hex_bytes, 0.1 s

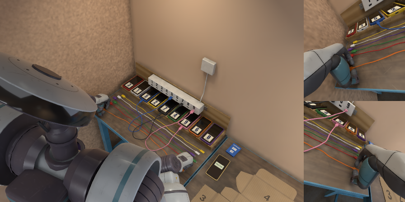R 142 1179 635, 4 100 3, 79 -6 61, 5, tips 24 41 132, 26 77 135, 8 55 93. L -306 1179 1040, 3 100 4, -36 5 -93, 8, tips 25 -38 132, 26 -79 135, 9 -54 93. Base. Camera 1177, -1 72 69, 100 1 0

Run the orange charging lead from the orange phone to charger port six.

800800800800800800F0F7FF7F080F800800800800800800803806806800800800EC5800800800800800800800800800800800800
